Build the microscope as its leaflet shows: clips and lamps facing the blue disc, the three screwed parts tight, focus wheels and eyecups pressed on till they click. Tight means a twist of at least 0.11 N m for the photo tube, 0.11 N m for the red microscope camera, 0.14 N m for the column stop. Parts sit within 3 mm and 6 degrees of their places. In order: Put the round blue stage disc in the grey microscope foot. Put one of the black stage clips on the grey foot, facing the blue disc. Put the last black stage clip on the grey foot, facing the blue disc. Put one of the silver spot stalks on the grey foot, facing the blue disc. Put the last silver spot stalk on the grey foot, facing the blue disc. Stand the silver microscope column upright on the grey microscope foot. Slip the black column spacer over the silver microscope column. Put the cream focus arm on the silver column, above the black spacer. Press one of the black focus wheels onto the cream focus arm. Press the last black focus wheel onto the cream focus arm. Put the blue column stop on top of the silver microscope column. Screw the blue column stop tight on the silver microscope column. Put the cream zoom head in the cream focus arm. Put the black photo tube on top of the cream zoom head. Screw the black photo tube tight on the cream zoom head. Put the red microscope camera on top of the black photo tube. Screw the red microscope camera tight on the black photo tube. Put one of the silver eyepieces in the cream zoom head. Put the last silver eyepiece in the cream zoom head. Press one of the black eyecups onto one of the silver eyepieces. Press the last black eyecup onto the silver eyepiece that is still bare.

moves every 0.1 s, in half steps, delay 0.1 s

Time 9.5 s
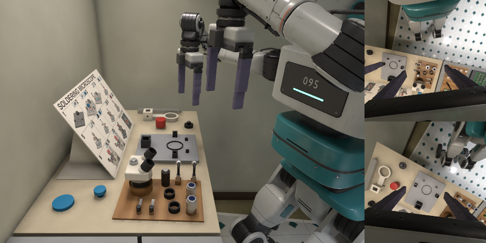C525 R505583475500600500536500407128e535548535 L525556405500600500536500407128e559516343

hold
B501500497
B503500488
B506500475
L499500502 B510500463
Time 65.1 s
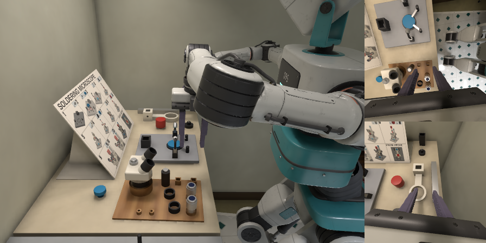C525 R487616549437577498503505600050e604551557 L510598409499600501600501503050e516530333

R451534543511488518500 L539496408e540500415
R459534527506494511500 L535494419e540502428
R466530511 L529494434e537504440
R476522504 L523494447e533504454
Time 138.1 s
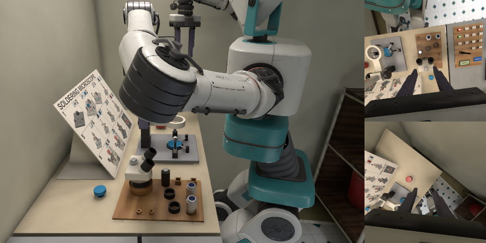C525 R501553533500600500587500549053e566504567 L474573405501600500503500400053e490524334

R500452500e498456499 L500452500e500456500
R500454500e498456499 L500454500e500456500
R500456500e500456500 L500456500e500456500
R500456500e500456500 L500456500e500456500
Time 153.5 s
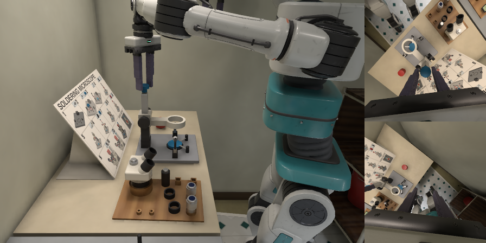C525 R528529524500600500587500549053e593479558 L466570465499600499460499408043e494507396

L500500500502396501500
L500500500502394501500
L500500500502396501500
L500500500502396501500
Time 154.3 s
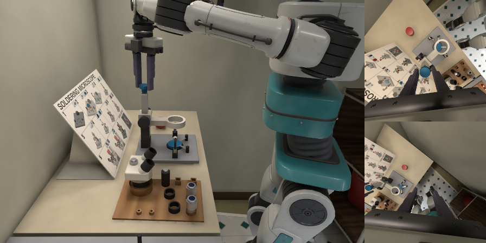C525 R528529524500600500587500549053e593479558 L466570465499600499593501463043e495504396

L500500500502396501500
L500498500502396501500
L500500500502396501500
L500500500502394501500
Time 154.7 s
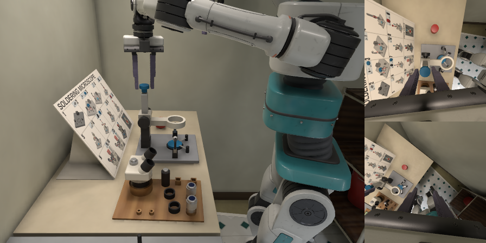C525 R528529524500600500587500549053e593479558 L466570465499600499591501541043e495503396

L500500500502394501500
L500500500500396500500e505488504
L500500500500396500500
L500498500501396503500
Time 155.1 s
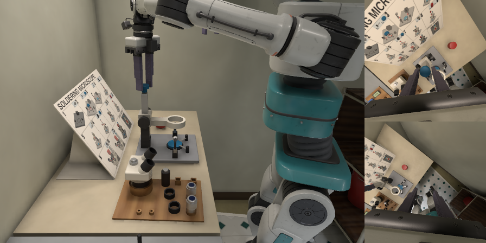C525 R528529524500600500587500549053e593479558 L466570465499600499533501595043e496501396

L500500500501396503500
L500500500502396501500
L500500500502396501500
L498500499502396501500
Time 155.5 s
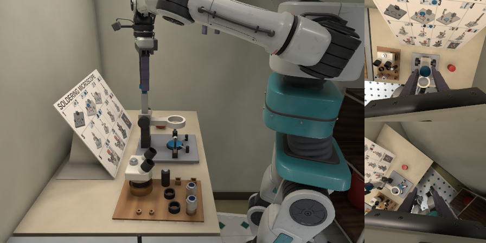C525 R528529524500600500587500549053e593479558 L466570465499600499455500589043e496499397

L500500500500396500500e506486505
L500500500500396500500
L500500500502402501500
L500500500502440501500
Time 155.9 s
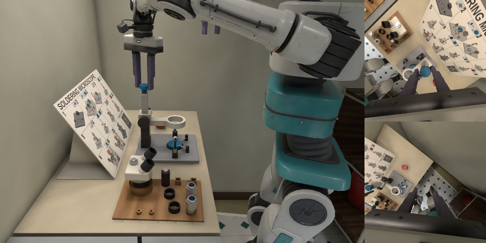C525 R528529524500600500587500549053e593479558 L466570465499600499405500531043e497496397

L500500500500480500500
hold
L500500500500500500460
L500500500500502500460
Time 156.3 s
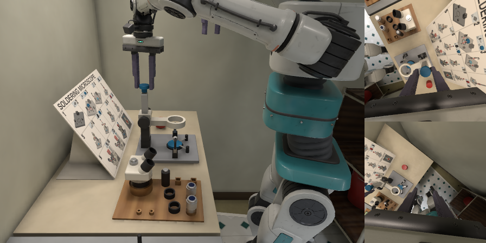C525 R528529524500600500587500549053e593479558 L466570465499600499402500522043e497496397

L500500500500502500460
L500500500
L500500500500500500465
hold
L500500500500506500500
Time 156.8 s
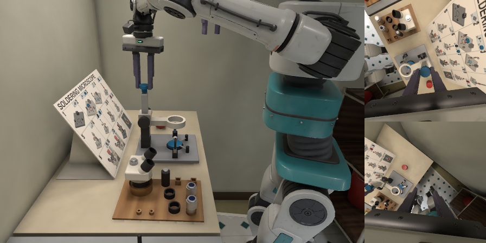C525 R528529524500600500587500549053e593479558 L466570465499600499403499523034e497496397

L500500500498544499500
L500500500498584499500
L500500500498602499500
L501500498498604499500
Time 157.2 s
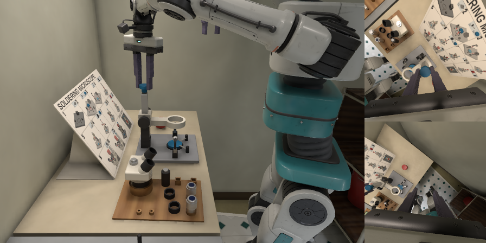C525 R528529524500600500587500549053e593479558 L465570465499600499421500562034e497498397

L501500498498604499500
L500500500498604499500
L500500500496604498500
L501500498496606498500
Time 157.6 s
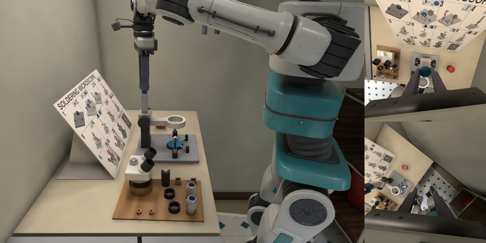C525 R528529524500600500587500549053e593479558 L465570465499600500490500599034e496500396

L501500498496606498500
L501500498496604498500
L501500498496604498500
L501500498497604501500
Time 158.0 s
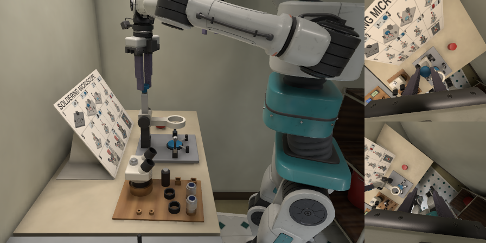C525 R528529524500600500587500549053e593479558 L466570465499600500565501576034e495503396

L501500498497604501500
L500500500497604501500e501500503
L500500500497604501500
L500500500497606501500
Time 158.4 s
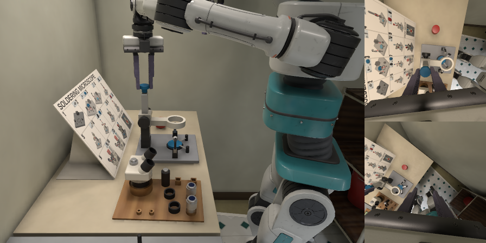C525 R528529524500600500587500549053e593479558 L466570465499600500600501506034e495504396

L500500500497606501500
L500500500498604499500
L500500500498604499500
L500500500498604499500
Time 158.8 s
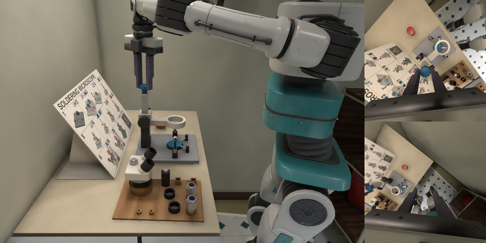C525 R528529524500600500587500549053e593479558 L465570465499600500574500432034e494505396

L502500501498604499500
L502500501498604499500
L500500500498606499500
L500500500498606499500
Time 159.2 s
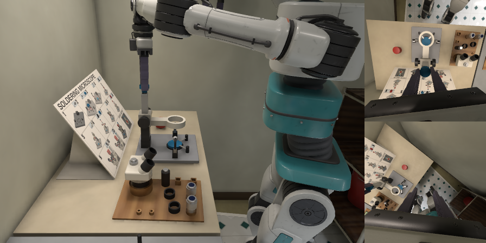C525 R528529524500600500587500549053e593479558 L465570465499600500502500400034e494507395

L501500498498604499500
L501500498496596498500
L500500500498560499500
hold
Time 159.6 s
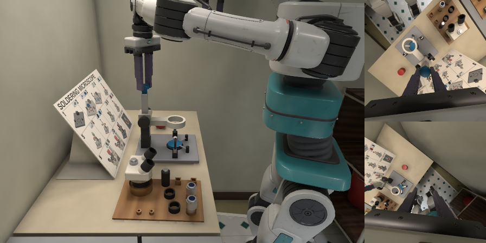C525 R528529524500600500587500549053e593479558 L465570465500600500435500424034e494508395

hold
hold
L500500500497500501515
L500500500497500501509
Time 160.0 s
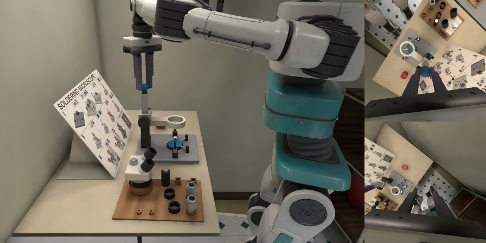C525 R528529524500600500587500549053e593479558 L466570465500600500432499427034e494508396

hold
L501500498500500500500
hold
L500500500
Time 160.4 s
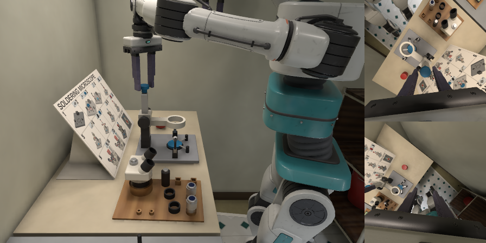C525 R528529524500600500587500549053e593479558 L466570465500600500432499427043e494508396

hold
hold
L500500500500476500500
L500500500502434501500
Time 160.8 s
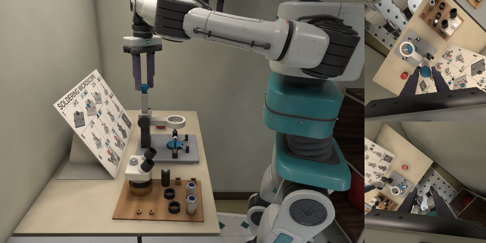C525 R528529524500600500587500549053e593479558 L466570465500600499437499422043e494508396

L500500500501406503500e502488496
L500500500499396502500
L499500502502394501500
L500500500502396501500
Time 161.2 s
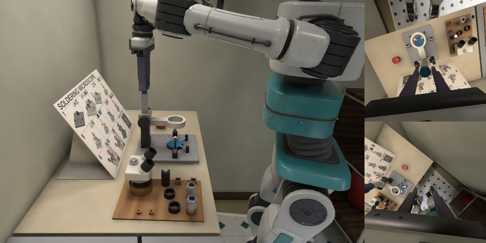C525 R528529524500600500587500549053e593479558 L466571465499600499509499400043e494506396

L501500498502396501500
L500500500502396501500
L500500500502396501500
L500500500502396501500
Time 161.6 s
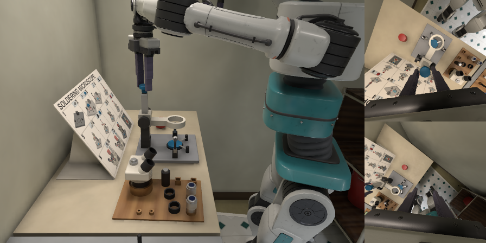C525 R528529524500600500587500549053e593479558 L466571465499600499578500437043e494505396

L500500500502396501500
L500500500502396501500e504484502
L500500500502396501500
L500498500502394501500
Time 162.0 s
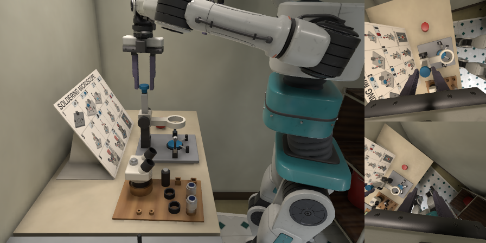C525 R528529524500600500587500549053e593479558 L466570465499600499599501513043e495503396

L500500500502394501500
L500500500501396503500
L500500500499396502500
L500500500502396501500
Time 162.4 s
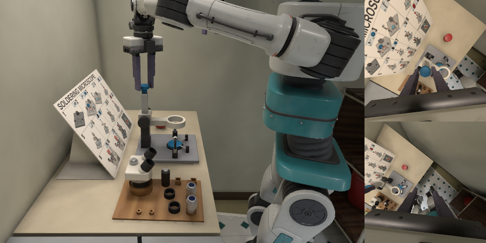C525 R528529524500600500587500549053e593479558 L466570465499600499559502581043e495501396

L500500500502396501500
L498500499502396501500
L500500500502396501500
L500500500502396501500
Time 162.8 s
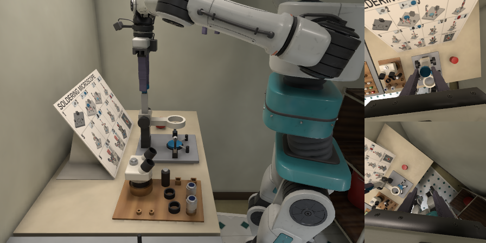C525 R528529524500600500587500549053e593479558 L466571465499600499483501599043e496500396

L500498500500396500500
L500498500500396500500
L500500500501396503500
L502500501501396503500
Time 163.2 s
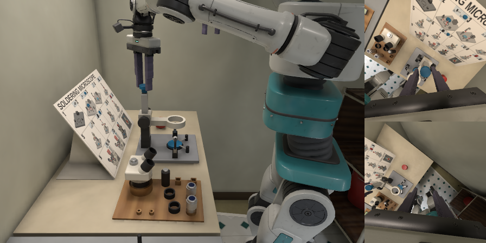C525 R528529524500600500587500549053e593479558 L466570465499600499417500556043e497498397

L500500500500420500500e507486503
L500500500500462500500
hold
hold
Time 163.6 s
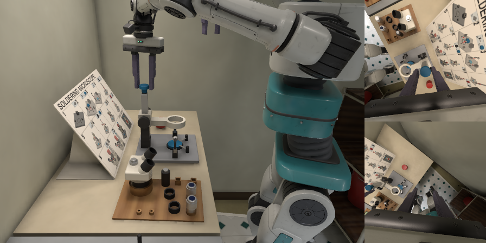C525 R528529524500600500587500549053e593479558 L466570465499600499403499522043e497496398

L498500499500500500460
L500500500500500500460
L500500500500500500460
L500500500
L500500500500500500490
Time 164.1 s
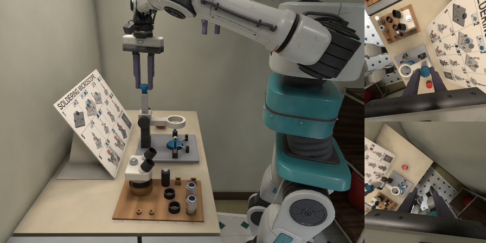C525 R528529524500600500587500549053e593479558 L466570465499600499403499522034e497496398

L500500500500500500490
L500500500500524500490
L500500500500568500500
L500500500499596497500
L502500501499604497500
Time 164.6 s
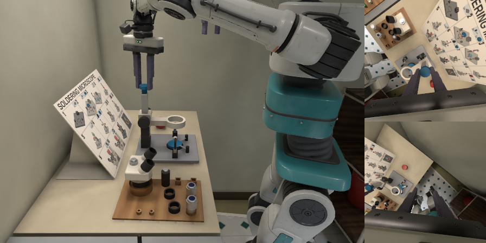C525 R528529524500600500587500549053e593479558 L465570465499600499416500554034e497497397

L503500499498604499500
L503500499498604499500
L501500498497604496500
L501500498497604496500
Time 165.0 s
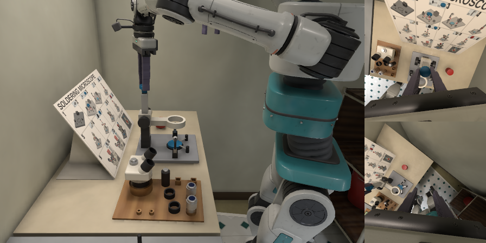C525 R528529524500600500587500549053e593479558 L465570465498600500480500598034e496500396

L501500498496604498500
L501500498496604498500
L501500498496606500500
L501500498496606500500
